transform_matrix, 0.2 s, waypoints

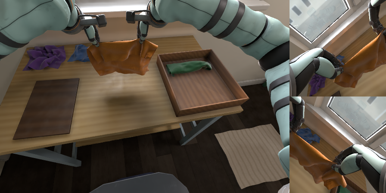R 595 -89 228, 8 15 -99, 100 -1 8, 1, tips 13 35 103, 18 47 104, 4 49 104. L 593 58 227, 9 -15 -98, -100 1 -9, 0, tips 13 -37 102, 18 -48 104, 4 -46 103. Base. Camera 199 -16 492, 53 -14 -84, -18 -98 5
right matrix: -0.007 0.997 0.076 0.595 0.988 -0.005 0.154 -0.089 0.154 0.076 -0.985 0.228; gripper: 0.001; thumb: 0.013 0.035 0.103; index: 0.018 0.047 0.104; middle: 0.004 0.049 0.104
left matrix: -0.019 -0.996 0.086 0.593 -0.988 0.005 -0.152 0.058 0.151 -0.088 -0.985 0.227; gripper: 0.000; thumb: 0.013 -0.037 0.102; index: 0.018 -0.048 0.104; middle: 0.004 -0.046 0.103
base: 0.000 0.000 0.000

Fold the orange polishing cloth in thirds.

right matrix: -0.008 0.997 0.083 0.590 0.988 -0.005 0.152 -0.089 0.151 0.083 -0.985 0.241; gripper: 0.000; middle: 0.004 0.050 0.104
left matrix: -0.019 -0.996 0.092 0.589 -0.988 0.005 -0.152 0.058 0.151 -0.094 -0.984 0.241; thumb: 0.014 -0.042 0.100; index: 0.017 -0.043 0.102
